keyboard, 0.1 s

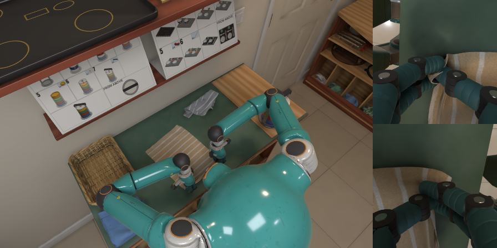R 130 1120 517, 11 99 -13, 65 -17 -74, 0, tips 0 -2 144, 12 -8 142, -12 4 146. L -18 1122 390, 11 99 -12, -66 16 74, 0, tips 0 8 144, 12 2 144, -12 -3 147. Base. Camera 1148, -2 83 56, 100 3 0

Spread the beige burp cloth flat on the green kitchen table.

R> a3 r9 w4 L> a3 r7 w3
